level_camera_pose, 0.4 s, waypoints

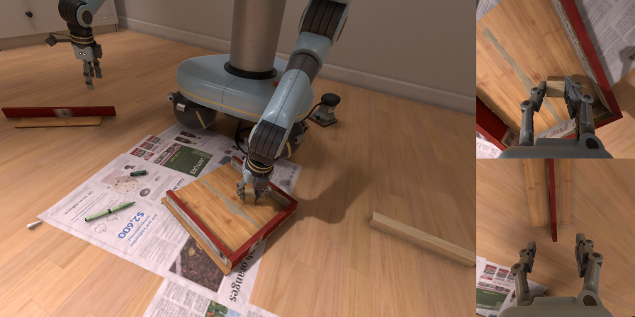R -509 367 823, -15 98 13, -22 -16 96, 70. L 85 491 429, -3 98 18, 98 0 19, 32. Camera 526, 7 64 77, 99 -11 0
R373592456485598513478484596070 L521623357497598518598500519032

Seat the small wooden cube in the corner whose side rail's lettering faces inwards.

L523614357501599516599500488000
